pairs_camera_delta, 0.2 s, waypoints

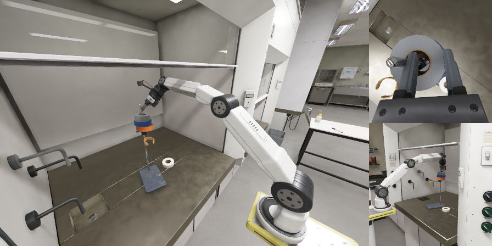R -232 -80 705, -71 65 27, -1 -39 92, 31. Camera 1483, 0 -92 -39

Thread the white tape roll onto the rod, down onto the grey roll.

position x=+0 y=+0 z=+0 rotation rx=+0.0 ry=+0.0 rz=-0.1
